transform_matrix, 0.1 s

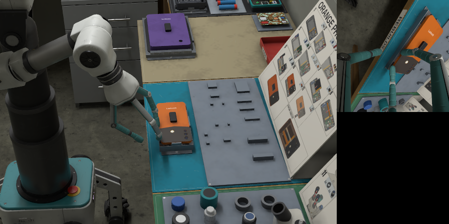R 351 -238 30, 44 4 -90, 89 7 45, 47, tips 0 -36 200, 26 13 200, -22 12 199. Base. Camera 343 -1325 958, 3 78 -62, 100 -5 0
matrix: -0.085 0.892 0.444 0.351 0.996 0.074 0.042 -0.238 0.004 0.446 -0.895 0.030; gripper: 0.047; thumb: 0.000 -0.036 0.200; index: 0.026 0.013 0.200; middle: -0.022 0.012 0.199
base: 0.000 0.000 0.000

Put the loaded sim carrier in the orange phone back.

matrix: -0.085 0.926 0.369 0.348 0.996 0.077 0.035 -0.240 0.003 0.370 -0.929 0.048; gripper: 0.080; thumb: 0.000 -0.043 0.200; index: 0.040 0.023 0.199; middle: -0.045 0.027 0.198
